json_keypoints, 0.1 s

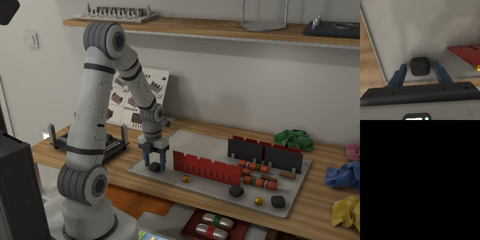R 435 72 888, 0 0 -100, 15 -99 0, 61. Base. Camera -457 -775 1638, 71 57 -42, 61 -79 -3
{"arm": {"points": [434.4, 71.5, 1008.1, 428.9, 111.9, 888.2, 440.8, 31.4, 888.1]}, "base": [0.0, 0.0, 0.000]}

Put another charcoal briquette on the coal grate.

{"arm": {"points": [434.1, 71.2, 1008.6, 430.9, 96.3, 888.6, 438.3, 46.5, 888.5]}, "base": [-0.1, 0.0, 0.000]}
